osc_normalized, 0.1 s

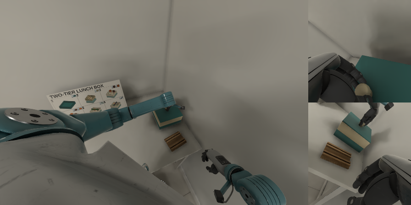R 330 -109 895, 0 0 -100, 79 61 0, 18, tips 15 30 124, 21 63 125, 4 63 125. L 545 205 878, 2 1 -100, -90 -43 -2, 22, tips 15 -28 124, 22 -65 125, 4 -67 125. Base. Head 32 48. Camera 110 42 1442, 56 36 -75, 53 -85 0

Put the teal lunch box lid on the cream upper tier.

[0.000, 0.000, 0.000, 0.000, 0.000, 0.000, 0.62, 0.000, 0.000, 0.000, 0.000, 0.000, 0.000, 0.000, 0.000, 0.000, -0.001, 0.001, -0.005, 0.000, 0.000, 0.000, 0.83, 0.000, 0.000, 0.000, 0.000, 0.000, 0.000, 0.000, 0.000, 0.000, 0.000, 0.000, 0.000, 0.000, 0.000]
